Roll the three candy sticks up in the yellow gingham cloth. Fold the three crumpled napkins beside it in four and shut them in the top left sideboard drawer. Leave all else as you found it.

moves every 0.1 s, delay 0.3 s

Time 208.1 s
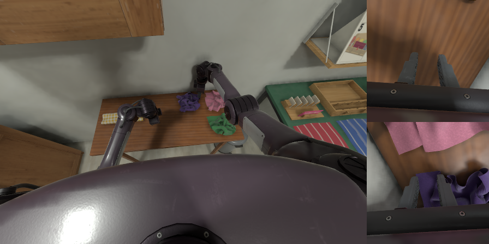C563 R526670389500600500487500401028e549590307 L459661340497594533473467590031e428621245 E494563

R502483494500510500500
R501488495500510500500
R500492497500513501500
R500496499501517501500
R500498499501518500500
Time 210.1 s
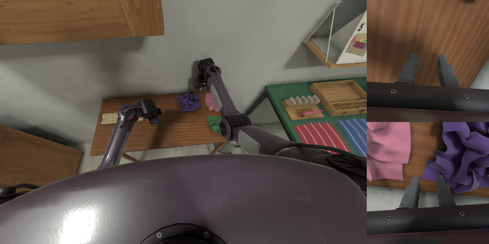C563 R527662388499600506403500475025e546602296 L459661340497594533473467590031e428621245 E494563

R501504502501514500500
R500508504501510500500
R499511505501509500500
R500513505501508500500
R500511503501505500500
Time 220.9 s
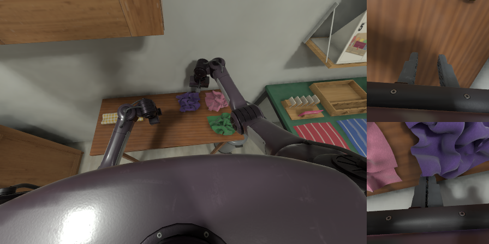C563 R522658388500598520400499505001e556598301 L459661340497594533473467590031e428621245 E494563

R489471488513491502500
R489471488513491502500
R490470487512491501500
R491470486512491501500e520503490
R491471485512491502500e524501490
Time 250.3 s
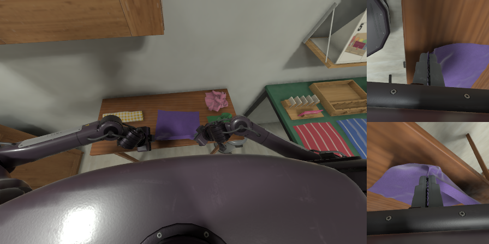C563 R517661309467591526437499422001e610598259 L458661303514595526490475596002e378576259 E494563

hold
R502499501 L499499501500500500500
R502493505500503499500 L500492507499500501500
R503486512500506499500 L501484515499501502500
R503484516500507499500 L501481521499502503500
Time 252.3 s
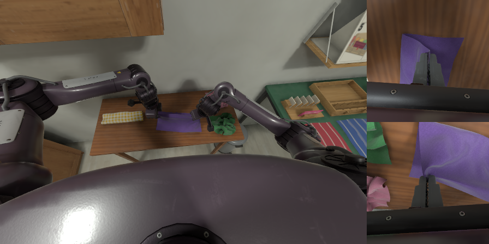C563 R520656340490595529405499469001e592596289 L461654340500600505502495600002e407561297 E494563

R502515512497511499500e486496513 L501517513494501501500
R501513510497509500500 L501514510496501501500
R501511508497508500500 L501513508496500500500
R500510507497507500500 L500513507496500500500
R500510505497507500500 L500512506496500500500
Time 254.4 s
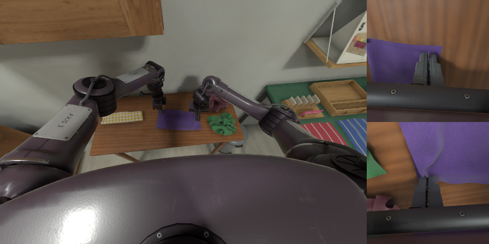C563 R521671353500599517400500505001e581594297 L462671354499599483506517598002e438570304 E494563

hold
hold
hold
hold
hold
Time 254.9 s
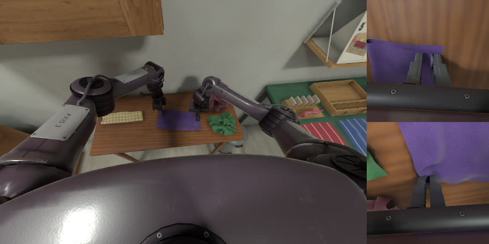C563 R521671352501599517400500506015e581595297 L462671354499599483506517598016e437570304 E494563

hold
R500498499
R501498499 L500498499
R502498499 L500498500
R504497498 L499497502
R507496498 L500496504
R508495498 L500494505
R507493498500500499503 L500491505
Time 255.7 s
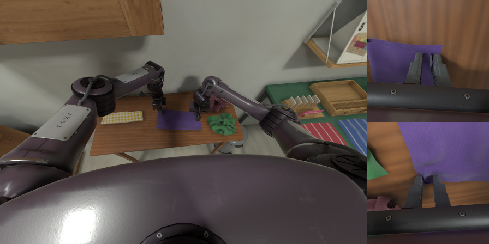C563 R521671352501599517400500506015e581595297 L462671354499599483505517598016e438570304 E494563

R504489499e502491506 L500486503e512493503
R500485500500500500504e502487510 L500483500e501487504
R500485499e502488509 L498482498e495487504
R499488498499500500504e500491507 L497484497500499500503e493489503
R499492498498500500500e498492508 L496489497503496500500
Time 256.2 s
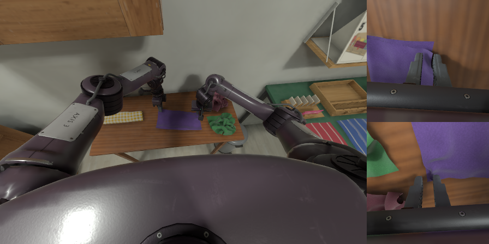C563 R525668352501598517400500506015e584593297 L462668358499599483506517598016e443568305 E494563

R499497496496500500500e496493507 L495494496507493500500
R499499496496500500500e495494507 L490495495509491500500
R498500494496500500504e495495506 L485496493510491500505
R499500493495500500500e495495506 L480496491510492500500
R499500493495500500500e495495506 L477496489509492500507
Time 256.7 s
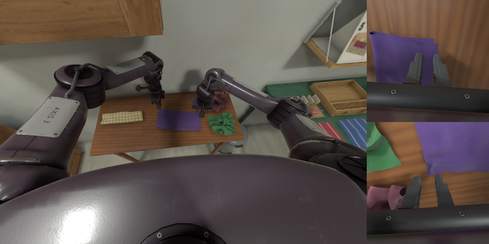C563 R525663351501599513400500506022e584587301 L461661357499599490498510599016e426561305 E494563

R499501493496500501500e496495505 L474497486509491500500
R499503491496500501504e496496504 L471498485509491500500
R499503491496500500500e495497504 L467499483509491500500
R499503490496500500500e495497504 L468499482508492500500
R499501494497500500500 L480499488505495500500
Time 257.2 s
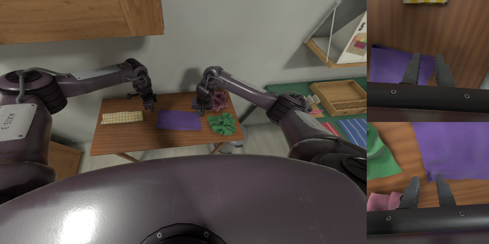C563 R524664348500600505400500506030e584584303 L449659352499600508481492598023e402559295 E494563

hold
R501500499 L501499499
hold
R500500498
R498504496500498500500
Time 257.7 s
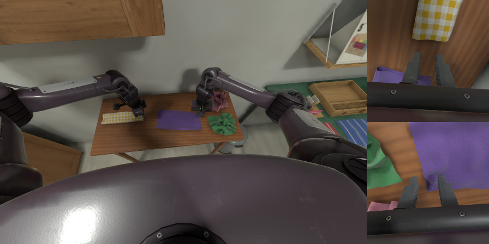C563 R524665346500600500400500506030e583584305 L438659347498598518472482594023e393558287 E494563

R497509494500497500500e497500502
R497511494500497500500e498498503
R497509495500496500500e497498503
R498508496500496500500e497498502
R499507497500497500500e498497502
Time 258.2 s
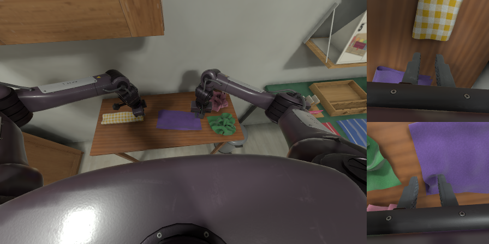C563 R523668344500600499400500504030e583584305 L438659347498598517472483594023e392558287 E494563

R500505498e498497502 L500500499
R500504498e497497503
R500504499
R500504500
R501503499
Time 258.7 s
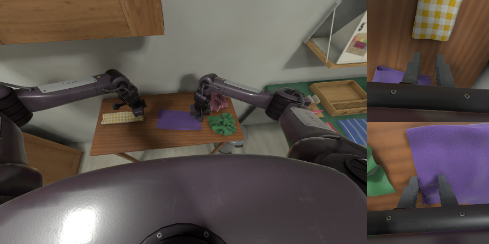C563 R522672343500600499400500498030e582582306 L438659347498598517472483594023e392558287 E494563

R501502499
hold
hold
hold
R501502499500500500497
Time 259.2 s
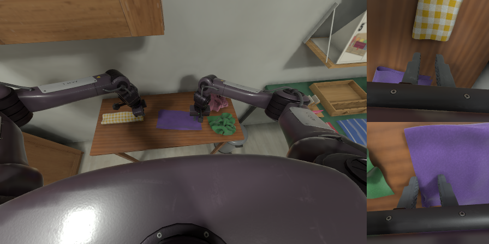C563 R522674343500600499400500498030e581582306 L438659347498598518472483594023e392558287 E494563

hold
hold
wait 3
R501502498500500500495
R500502498
R499502498500500500496
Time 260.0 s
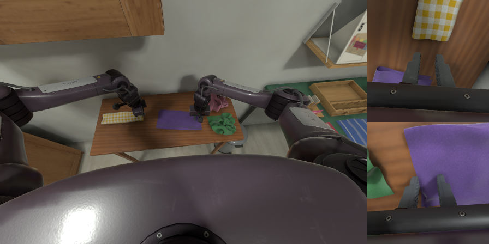C563 R522674343500600499400500498027e581582306 L438659347498598517472483594023e392558287 E494563

R499502498
R498502498500500500495
hold
R498502499500500501496
R498502499
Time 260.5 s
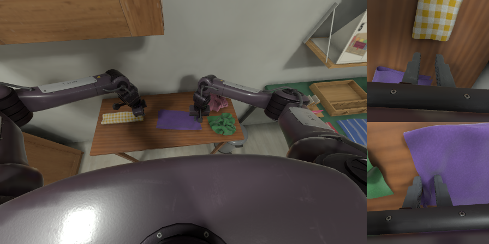C563 R521674343500600500400500498015e581582306 L438659347498598517472483594023e392558287 E494563

R498502498500500500497
R497502498
R497502498500500500497
R497502498
R497502498500500500497
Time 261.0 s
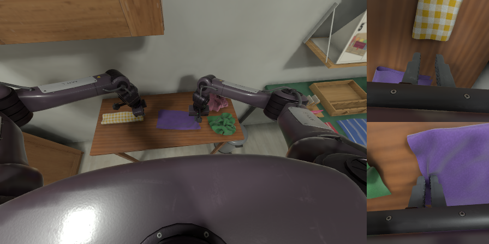C563 R520674343500600500400500498008e581582307 L438659347498598517472483594023e392558287 E494563

R497502498
R497502498
R498502498500500500505
hold
hold
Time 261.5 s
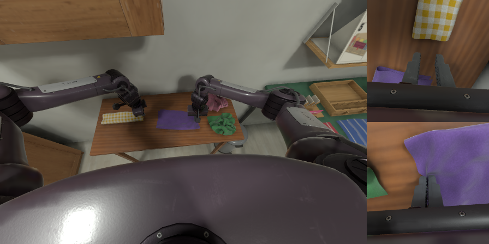C563 R519674343500600500400500499002e579583307 L438659347498598517472483594023e392558287 E494563

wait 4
R499495499 L493499493
R497489499e498491505 L485498486
R495485500e497485509 L482497483
R494484499500501500500e495484510 L482497484
R493483499e494484509 L483497484
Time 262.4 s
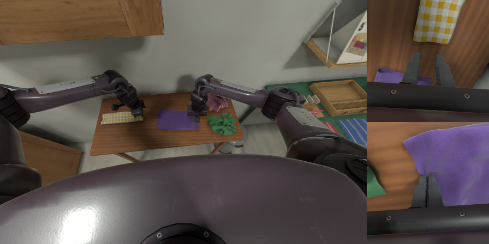C563 R518672343500600500400500499002e579583307 L436659345498598517472483594023e391558286 E494563

R492483500e491483510 L484497484
R490484500499501499500e486483511 L484498484
R488484500500501497500e480483512 L483498484
R485483501500501496500e477483511 L482497485
R481483500500501496500e472482511 L483497485
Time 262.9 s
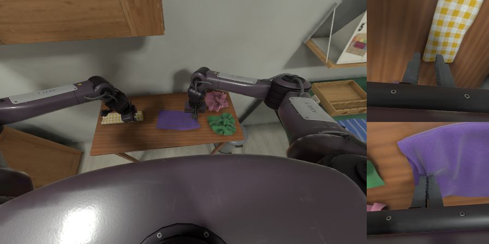C563 R513663343501600499400501500002e576572313 L425658336498598517472483594023e381556275 E494563

R479483500500501496500e467478511 L484497484
R479484500500500497500e467478509 L485498485
R487490500500500498500e479487504 L491498490
hold
hold
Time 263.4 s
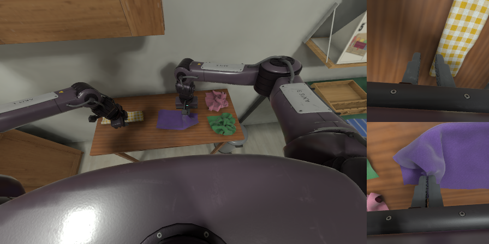C563 R503654344508600499400508501002e562561318 L416657328498598518472483594023e376554264 E494563

hold
R501499499
hold
hold
R501499498
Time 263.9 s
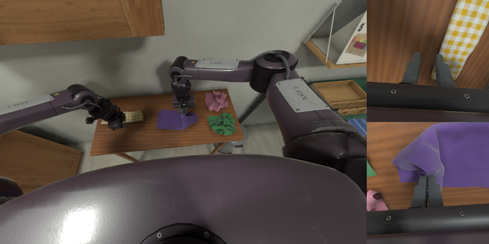C563 R502654344509600499400509502002e560560319 L415657327498598517472483594023e375554263 E494563

hold
hold
hold
hold
R510505498501498502500
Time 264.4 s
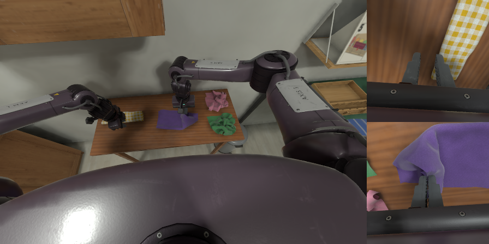C563 R502654344509600499400509502002e560560319 L415657327498598517472483594023e375554263 E494563

R519511498503495504500
R522514497503494504500
R521513497503495504500
R518513498503495504500
R516513498503495504500
R514513498502495502500
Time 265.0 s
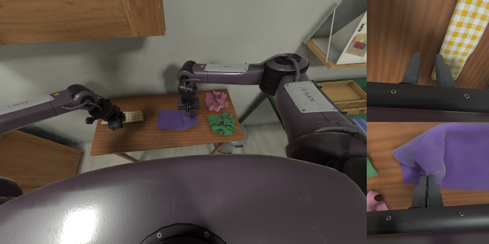C563 R509658343504600503400504495002e572562317 L415657327498598517472483594023e375554263 E494563

R514513498500496501500
R513513498500496500500
R512513499500496500500e504503498
R510513499500496500500e502502499
R509511499500497500500e502502499
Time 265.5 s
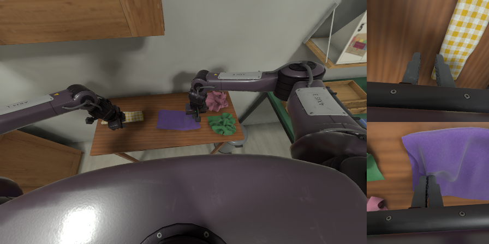C563 R517666343499600506401500486002e580565314 L415657327498598517472483594023e375554263 E494563

R506507499
R503502499501499500500
hold
hold
hold
